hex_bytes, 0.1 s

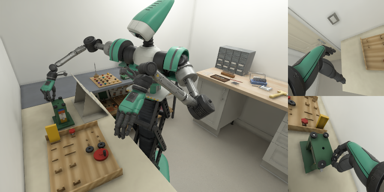R -655 601 1027, -1 100 1, -19 1 -98, 16, tips 14 31 123, 24 62 125, 5 62 125, -10 43 55, -22 42 51. L -56 397 493, 0 100 0, 55 0 83, 96, tips 15 12 123, 21 -106 124, 4 -106 125, -13 -107 122, -28 -104 102. Base. Camera 1631, 1 48 88, 100 -2 0

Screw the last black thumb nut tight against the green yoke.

800800800809805966FDA7FC7DB81880080C80C80581080E800800800800800800800800800800800800000800800800800800800800800800800800800800800800800800800
